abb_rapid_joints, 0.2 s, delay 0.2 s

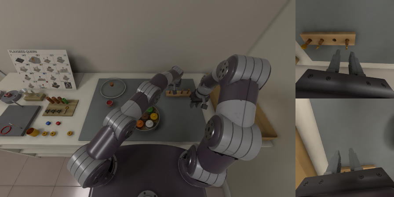R joints 18 17 34 96 0 32 -22, 414 -302 135, 1 0 -100, -8 100 0, 26. L joints -38 73 4 37 -11 49 31, 594 -182 111, 34 -8 -94, 22 98 0, 26. Torso joints 721. Base. Head 0 55. Camera 15 -2 786, 57 0 -82, 0 -100 0
T_ROB_R: MoveAbsJ [17.6,17.3,33.7,96.3,0.2,32.2,-22.3], vmax, fine, tool0;
T_ROB_R: g_MoveTo 26.0;
T_ROB_L: MoveAbsJ [-37.6,72.6,3.5,37.0,-11.1,48.8,31.0], vmax, fine, tool0;
T_ROB_L: g_MoveTo 26.2;
Set_torso [720.9];
Set_base [0.0,0.0,0.0];
Set_head [0.0,55.0];

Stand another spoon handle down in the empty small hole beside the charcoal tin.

T_ROB_R: MoveAbsJ [17.6,17.3,33.7,96.3,0.2,32.2,-22.2], vmax, fine, tool0;
T_ROB_L: MoveAbsJ [-37.4,72.9,3.6,36.9,-11.0,48.4,30.8], vmax, fine, tool0;
Set_base [-0.1,0.1,0.0];
